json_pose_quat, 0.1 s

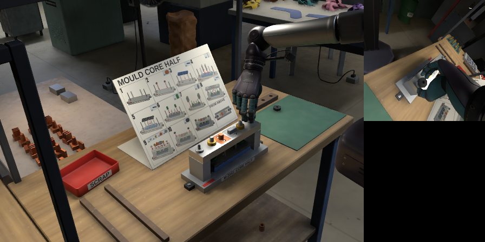R 568 5 127, 0 0 -100, -56 83 0, 35, tips 15 22 124, 24 71 125, 6 72 125, -10 40 66, -22 39 59. Base. Camera -212 664 702, 76 -41 -50, -50 -87 -6
{"arm": {"position": [0.568, 0.005, 0.127], "rotation": [0.002, 0.292, -0.956, 0.000], "gripper": 0.035, "thumb": [0.015, 0.022, 0.124], "index": [0.024, 0.071, 0.125], "middle": [0.006, 0.072, 0.125], "ring": [-0.010, 0.040, 0.066], "little": [-0.022, 0.039, 0.059]}, "base": [0.000, 0.000, 0.000]}

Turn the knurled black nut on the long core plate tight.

{"arm": {"gripper": 0.030, "thumb": [0.015, 0.026, 0.124], "index": [0.023, 0.067, 0.125], "middle": [0.006, 0.068, 0.125], "little": [-0.021, 0.039, 0.059]}}
